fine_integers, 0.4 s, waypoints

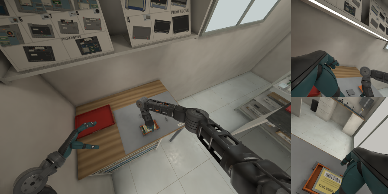R 480 -189 61, -1 -5 -100, -100 9 0, 61, tips 15 -4 124, 15 100 125, 6 44 75, -10 40 66. L 458 137 340, 0 -84 -54, -99 8 -13, 96, tips 15 12 123, 21 -106 124, 4 -106 125, -13 -107 122. Base. Camera 227 -30 833, 55 -25 -80, -42 -91 0
48001,-18930,6119,20862,-22931,483,6095,1482,-386,12440,1493,10031,12529,639,4386,7461,-990,4047,6594,45795,13686,33993,15167,-17543,9585,9600,1503,1197,12309,2112,-10564,12424,396,-10617,12530,-1256,-10691,12154,0,0,0

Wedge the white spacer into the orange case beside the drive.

48222,-23959,5859,13350,-28351,29,3255,1583,1581,10680,1599,7828,10691,655,4404,7472,-988,4047,6604,45782,13574,33974,15160,-17535,9590,9600,1502,1195,12310,2112,-10562,12425,396,-10616,12531,-1257,-10692,12153,-1,10,1
